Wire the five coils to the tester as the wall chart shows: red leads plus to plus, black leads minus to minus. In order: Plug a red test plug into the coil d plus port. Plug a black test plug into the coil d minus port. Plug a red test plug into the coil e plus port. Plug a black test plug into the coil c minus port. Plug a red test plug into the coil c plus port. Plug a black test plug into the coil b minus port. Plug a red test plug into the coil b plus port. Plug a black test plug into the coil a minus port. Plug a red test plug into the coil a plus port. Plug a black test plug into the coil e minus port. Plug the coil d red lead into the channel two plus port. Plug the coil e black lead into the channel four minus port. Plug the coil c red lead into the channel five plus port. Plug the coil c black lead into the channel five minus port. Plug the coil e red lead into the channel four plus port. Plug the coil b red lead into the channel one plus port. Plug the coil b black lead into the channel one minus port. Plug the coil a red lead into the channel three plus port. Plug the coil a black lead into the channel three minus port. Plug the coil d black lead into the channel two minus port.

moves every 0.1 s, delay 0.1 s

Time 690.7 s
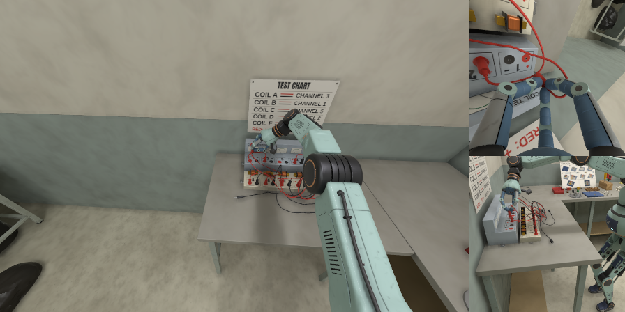C541 R525628414438575522431434530007t500483647i509500643m491501643e556573314

R504486498
R504486498
R504488498
R502493499
hold
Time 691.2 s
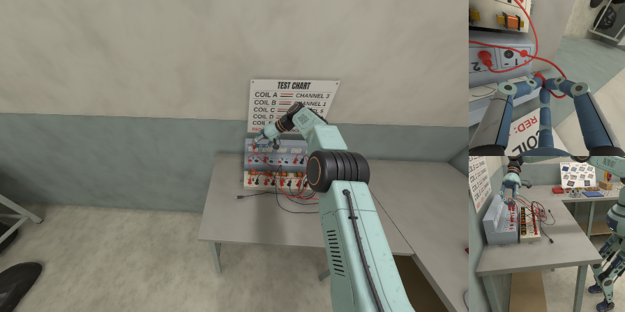C541 R527621413438575522431434530007t500483647i509500643m491501643e557569313

hold
hold
hold
R495503503
R489506506
R486508508
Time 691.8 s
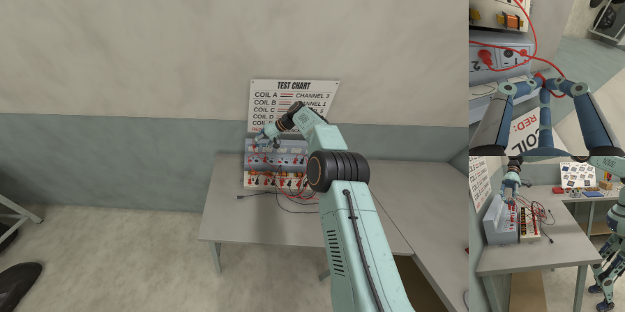C541 R526621414438575522431434530007t500483647i509500643m491501643e557571313

R486509508
R490512507
R495514504
R498516502
R500516501
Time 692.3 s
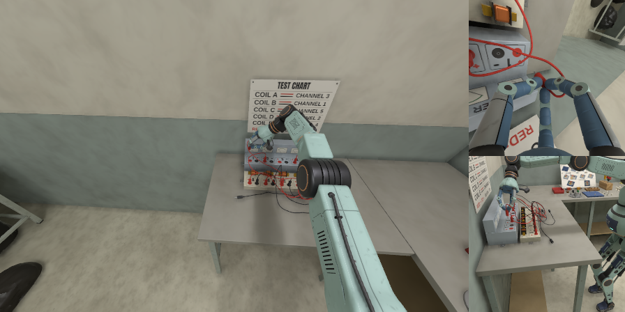C541 R521627417438576522431435530007t500483647i509500643m491501643e554580316

R500517500
R501517499
R502514497
R504512496
R505510494
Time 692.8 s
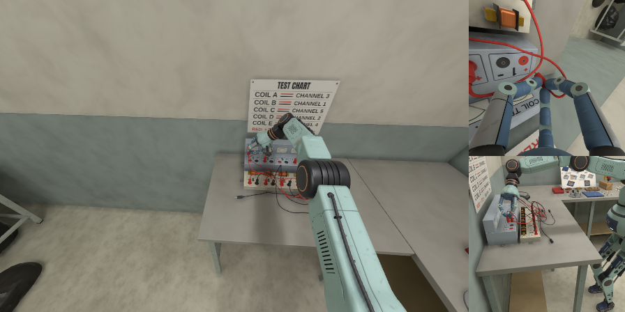C541 R521635417438575522431434530007t500483647i509500643m491501643e554580316

R505507494
R504503496
hold
R500500500
hold
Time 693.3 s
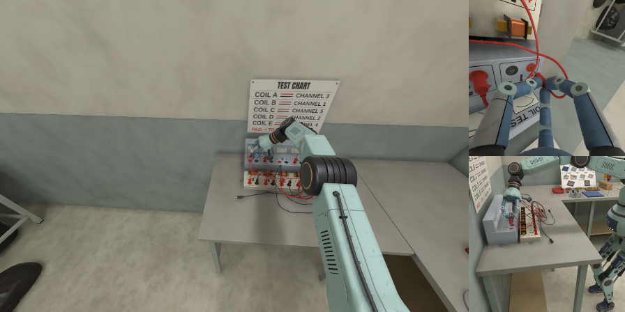C541 R523638415438575522431434530007t500483647i509500643m491501643e555576315

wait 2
R499504500
R499508500499500499500
R499509500
R500508500
R500507500
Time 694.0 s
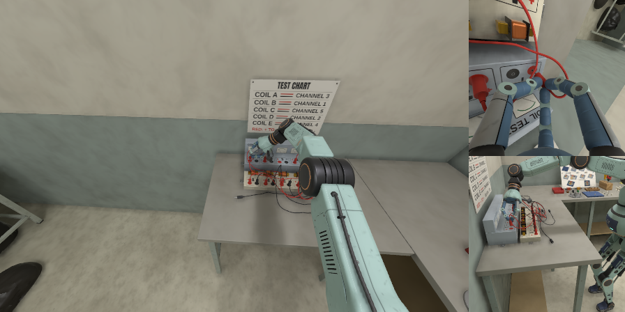C541 R523641415439576522430435531007t500483647i509500643m491501643e555578316

R500506500
R500505499
hold
hold
hold
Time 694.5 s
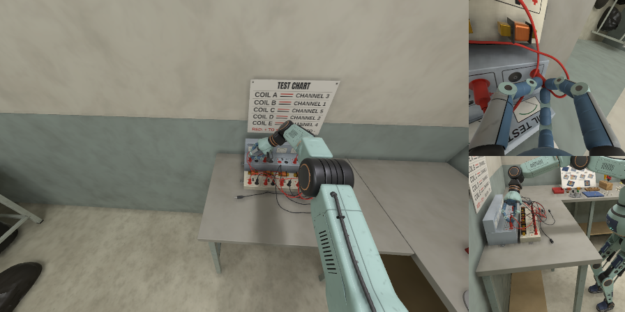C541 R523643415439576522430435531007t500483647i509500643m491501643e555578316

R500506500
R501509500
R502510499
R502511499
R501512500
R501514500t500500501i484493489m516492489
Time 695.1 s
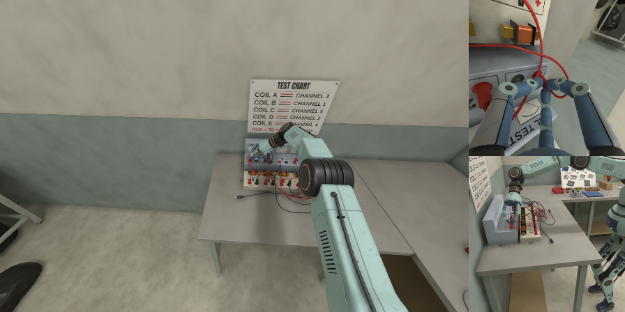C541 R523645415438576522431435530006t500485646i509502643m491503643e555579317

R501513500t500501500
R501511499m516492489
hold
R500511500
hold
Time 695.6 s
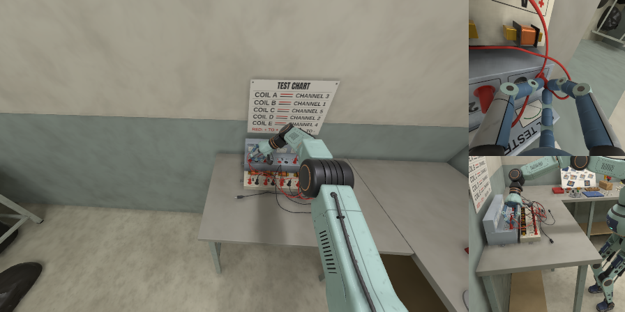C541 R524646415438575523431434530007t500486646i509504644m491506643e556579317

hold
R499507500t500499501i505504504m495502504
R498503500i506504504m494503504
R496499501i507505504m493502504
R495496501t500499500m494501503
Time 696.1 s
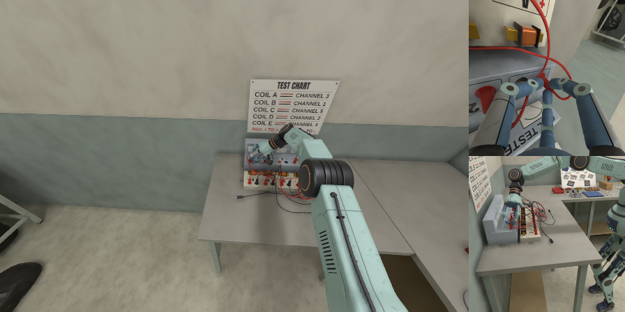C541 R524646414439576522431435531011t500485647i511507646m489508646e555580316

R498495501i501500500m498500501
Ri499499499m501500499
R500499500t500502499m502499499
Ri499499500m502499499
Rt500502499
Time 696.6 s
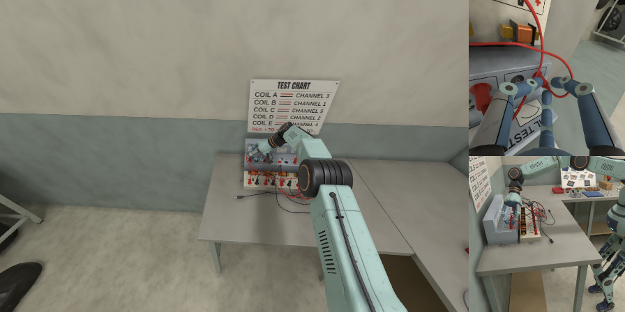C541 R523645415439576522430435531017t500483647i514508647m485508647e555579316

hold
Rt500502499
R500498500t500502499
R503491499
R507484497t500502499
R511477496t500501500
R512472496t500499501
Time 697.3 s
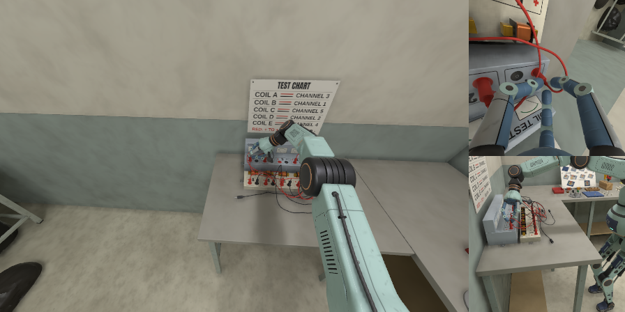C541 R524641414439576522430435531014t500486646i514508647m486508647e556577315

R512464496
R514461493499499497500
R524467485498497489500
R533478475496494481500
R540489468494492475500
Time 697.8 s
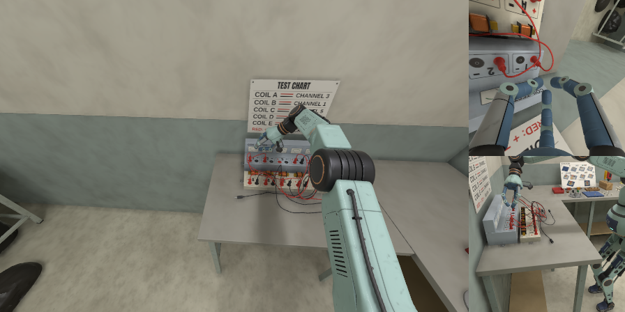C541 R533624410444580520426441530015t500485647i514508647m486508647e558566311

R543498465493491471500
R545503463492491469500
R545505462492491469500
R544509463493491470500
R544513463494491470500
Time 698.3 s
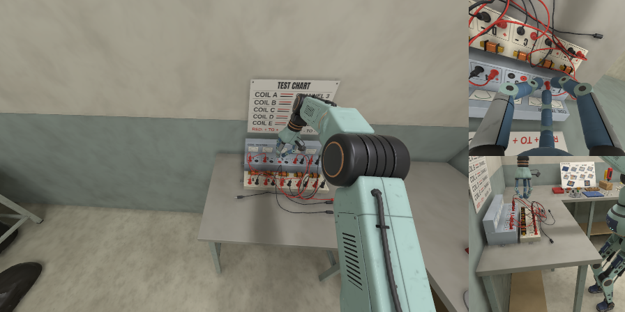C541 R557622390488599504403488522015t500485647i514508647m486507647e556550302

R542519464495492472500
R541524465496492474500
R540529466498492475500
R539533467499493477500
R538536467499493478500
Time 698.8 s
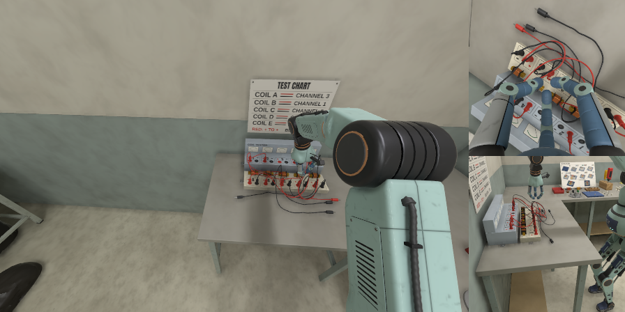C541 R581633371536593498407536507015t500485647i514508647m486507647e553539293

R537536469499494479500
R533536473499495482500
R529536479500496486500
R522536488500497491500
R514532495
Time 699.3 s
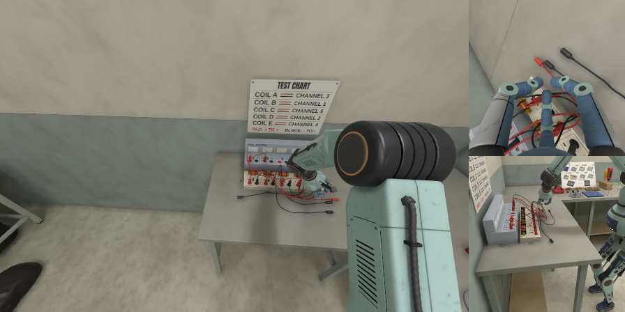C541 R601651356566575502425566498015t500485647i514508647m486507647e555541295

R510526498
R507519500
R503510500
hold
hold
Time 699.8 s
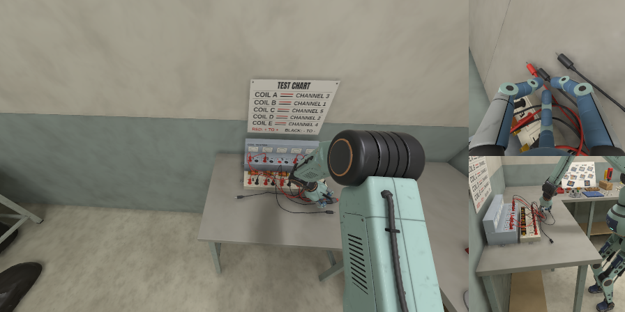C541 R606663355568573503427568497015t500485647i514508647m486507647e557548301

R500500500
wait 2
R501501500
R504505502500501500500
R508508503500502500500
R510510503500502500500
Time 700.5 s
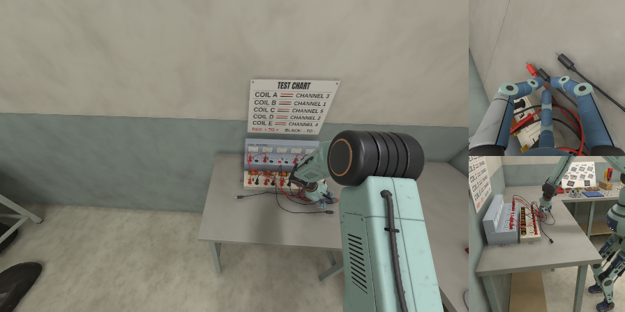C541 R607663355568573503427568498015t500485647i514508647m486507647e558549302

R510510503500502500500
R508510501
R506507501
R504504500m501501500
hold
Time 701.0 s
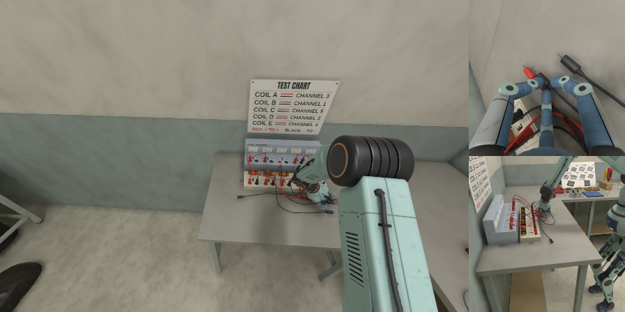C541 R612668356568573501427568499015t500485647i514507647m486507647e560554304

Ri500501500
hold
Ri490495498m509495498
Ri484491490m516491490
Ri485492490
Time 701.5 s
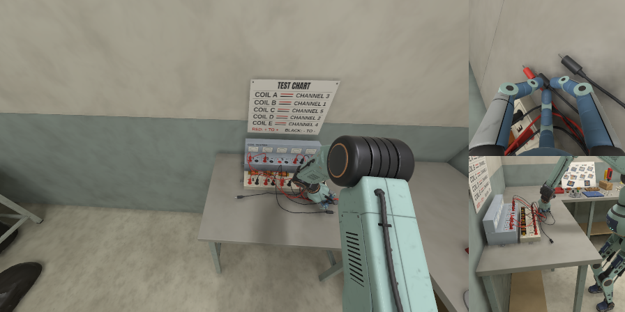C541 R612668356568573501427568499012t500485647i512506646m488506646e560554304

Ri489496492m512496492
Ri490500494m511500494
hold
Ri490500495
hold
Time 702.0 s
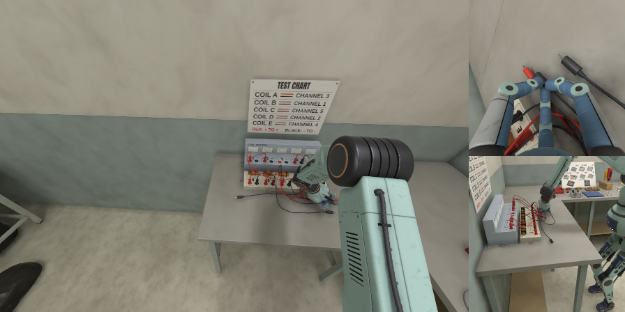C541 R612669356568573501427568499004t500484647i507501643m493501643e561554304

hold
hold
Ri485494489m515494489
Ri484493489m516494489
Ri484494489
Ri484496490m516497490
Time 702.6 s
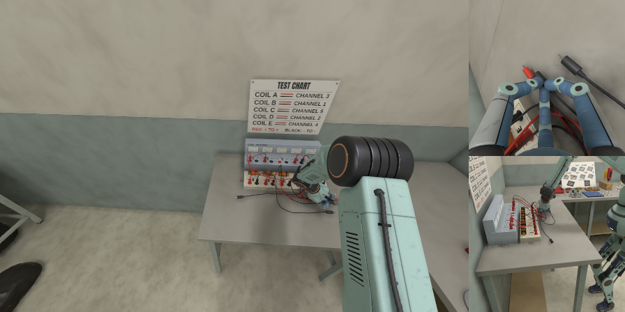C541 R612669356568573501427568499005t500483647i507500642m492499642e560554304

Rt500502499
hold
hold
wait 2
R500491500
R500479501
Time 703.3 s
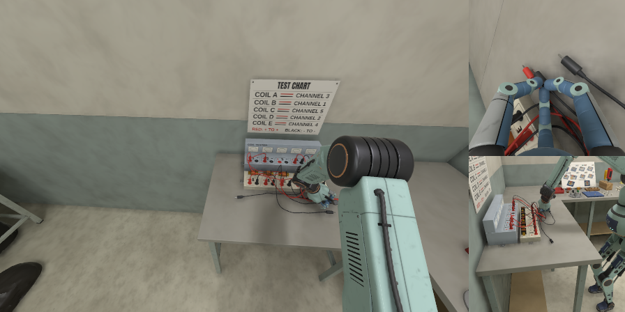C541 R612669356568573501427568499005t500483647i507500642m492499642e560554304

R500467501
R498458502500500501500
R491454507501502506500
R482455512502505512500
R472461519503508520500
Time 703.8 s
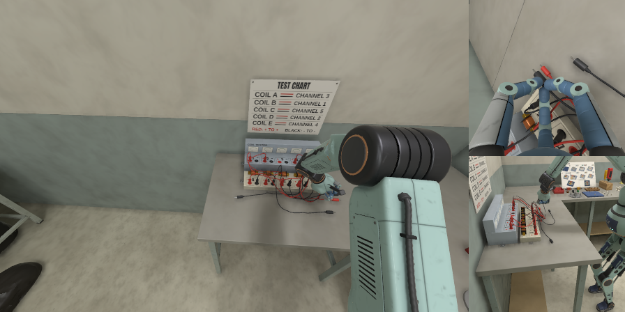C541 R610651358565576501424565501005t500483647i507500642m492499642e559543296

R464468526504510526500
R459471529504511530500
R457473529505511531500
R456475529505511531500
R457477529505511530500
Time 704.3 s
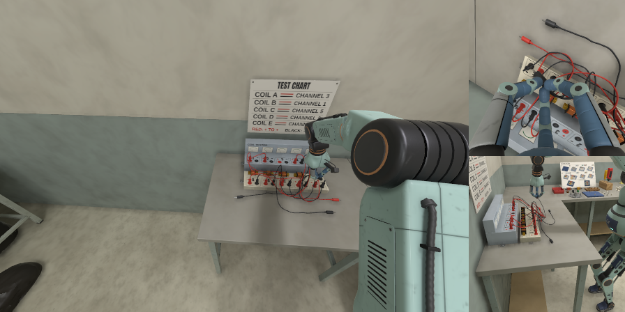C541 R590634370525597499405524520005t500483647i507500642m492499642e560539292

R456481530506511529500
R456487529507510527500
R455493528508509524500
R455497528509508522500
R455501528509508520500
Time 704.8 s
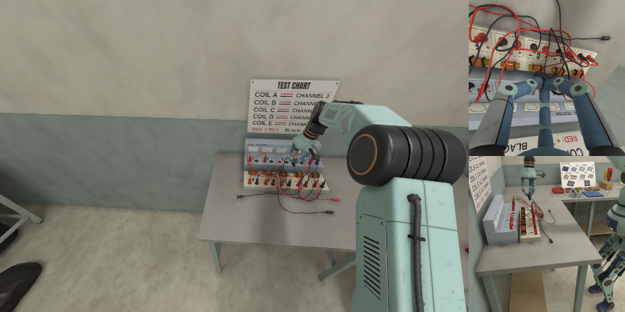C541 R565624386477597511411474537005t500483647i507500642m493499642e562544296

R455503528509509520500
R455504528510509519500
R456505527510508518500
R462513523508507516500
R472521518506505512500
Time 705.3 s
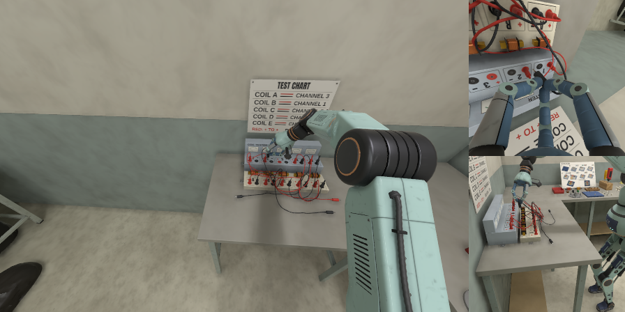C541 R540625402449580532431440541004t500483647i507499642m493499642e559548300

R484528511503503507500
R495529506
R500524508
R500515512501500501500
R500508514
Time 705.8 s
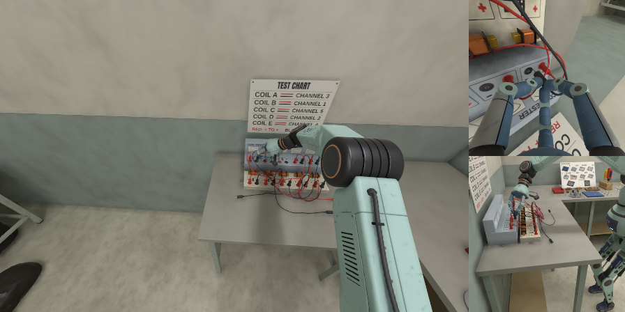C541 R532637409442572539440431540004t500483647i506499642m493499642e558556306

R501504513
R501502508
hold
hold
R500499500
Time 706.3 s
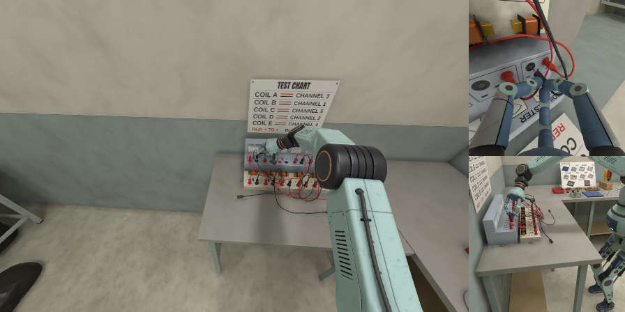C541 R532639414442571539441430540004t500483647i507499642m492499642e559562309

hold
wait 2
R500502499504500500500
R500504498507500500500
R501506497506501501500
R501507498
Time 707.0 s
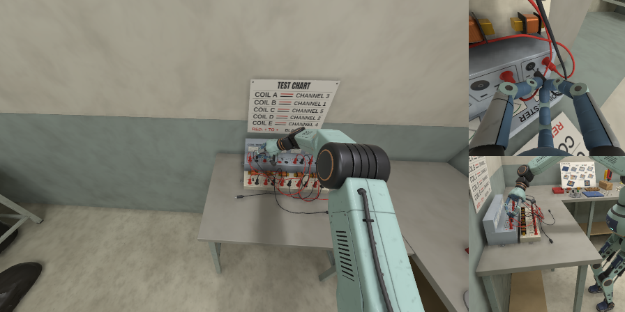C541 R532640414442569543441428536005t500483647i507499642m492499642e559560308

R501508500501500500500
R500508500
hold
R500503500500500500500
hold
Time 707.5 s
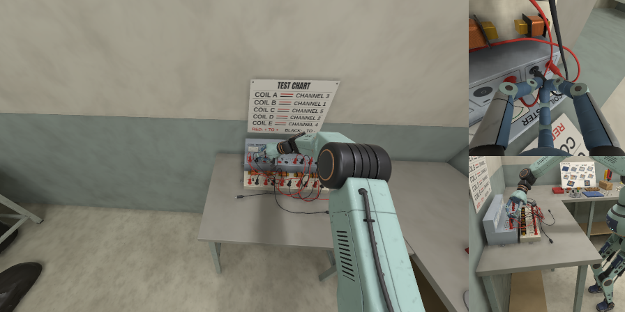C541 R532642413441567545441426534004t500484647i507500642m492500642e559561309

hold
R500505500
R501508499
R501511499
R501511499
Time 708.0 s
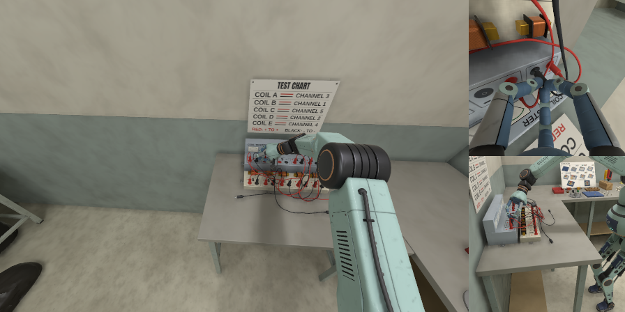C541 R533643413441567546442426533004t500484647i507501642m492500643e559561309

R501512499
R501513500i485493490m517494489
R501514500
Ri485492490m517493489
R500510500m517493489
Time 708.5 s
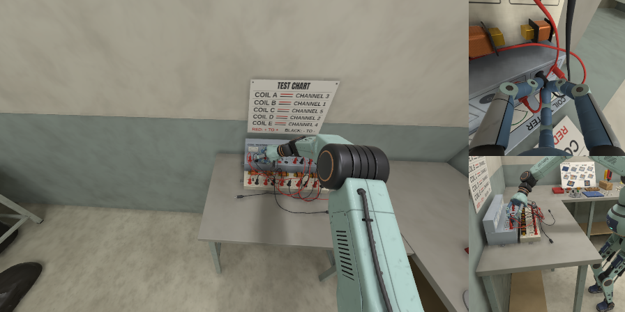C541 R533646413441566546442426533005t500485646i506504643m491503644e560562310

hold
hold
R499506501i509503504m494504503
R498502502i510503505m493505504
R497499503i512503505m492505504
R497494502
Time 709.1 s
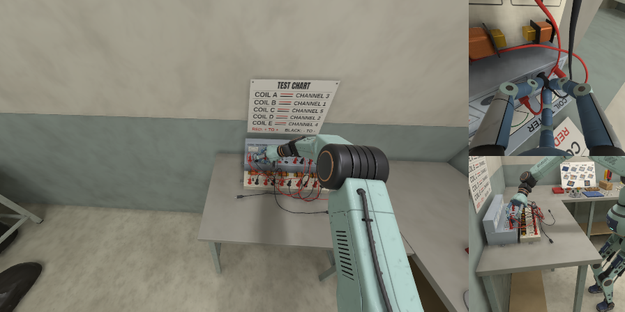C541 R533646413441567545442426534014t500485646i513507647m487508646e559562309

R498494500i500501500m499501500
R499496500i497500499m502499499
hold
Rt500499500i498499499
hold
hold
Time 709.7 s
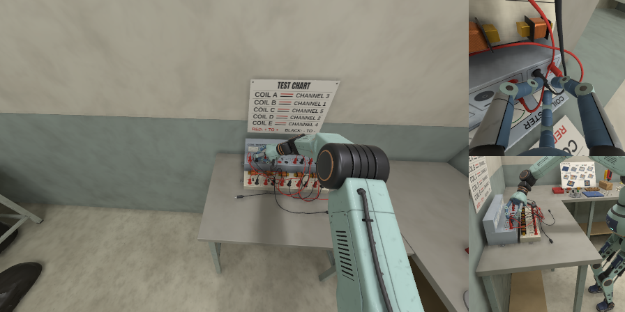C541 R532644413442567545441426534016t500485647i514508647m486509647e559561309

R504493497
R508485495
R511478492
R512472491
R512464491
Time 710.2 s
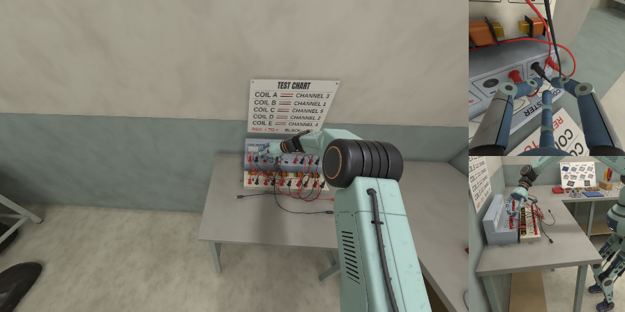C541 R536637411442567545441426534016t500484647i514508647m486508647e560557306

R513461490499498497500
R523468485496494489500
R534479479492490480500
R542491475490487475500
R544499474489486472500
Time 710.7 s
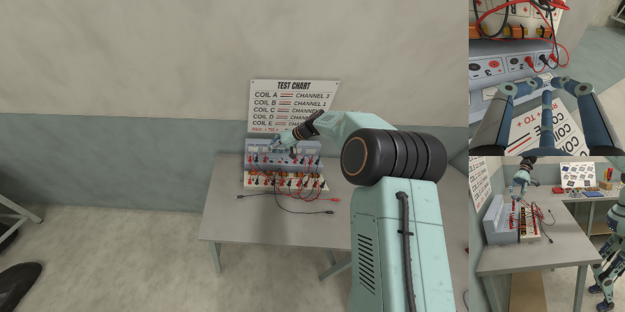C541 R547622403450578537428438532016t500484647i514508647m486508647e562547299

R544503474488486471500
R544503474488486471500
R544505473490486470500
R545509472491486469500
R546515470492487470500
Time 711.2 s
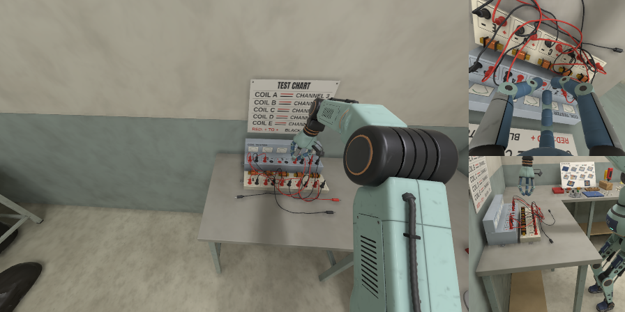C541 R574624386496599510401494515016t500484647i514508647m486508647e561544297

R547521470495487470500
R545526471497487472500
R543529471499488473500
R544532470500488473500
R542534471501488475500
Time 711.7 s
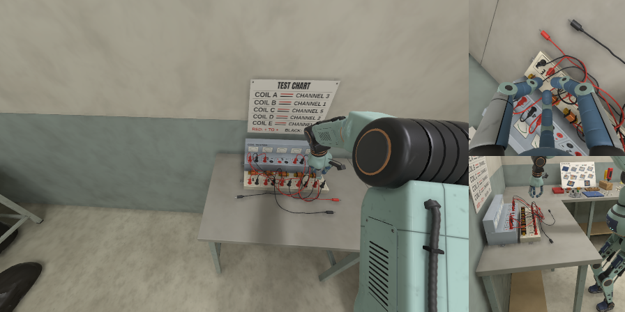C541 R601636370544590508411544493016t500484647i514508647m486508647e559538291

R536536476501489479500
R528537481501492485500
R518537489500495491500
R510535495500498496500
R506529498
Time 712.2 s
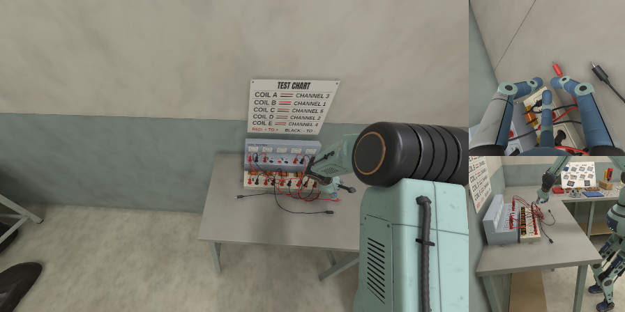C541 R616652361565574517428567482016t500484647i514508647m486508647e562541294

R504521498
R502511499
hold
R500501500
hold
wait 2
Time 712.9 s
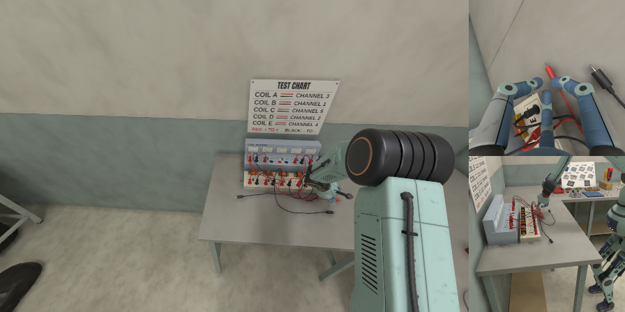C541 R618661360566573517429568482016t500484647i514508647m486508647e564547298

R502506500500499500500
R505512500500498499500
R506514500500498499500
R505513500500498500500
R504511500
